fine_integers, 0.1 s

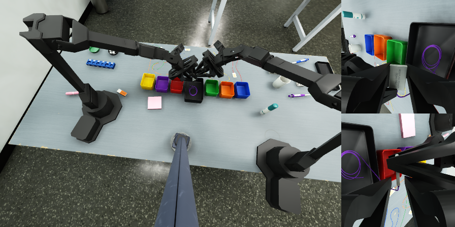R 325 21 1006, -15 70 -70, -14 68 72, 17. L 299 25 1000, 20 -68 -70, -15 69 -71, 19. Camera -106 17 1503, 36 11 -93, 30 -95 0
32501,2087,100633,2927,-28088,-11872,1677,29854,2542,99957,-3335,27669,-11503,1906

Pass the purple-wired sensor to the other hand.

32488,2039,100695,2919,-28089,-11883,1671,29864,2563,99933,-3313,27665,-11468,1593
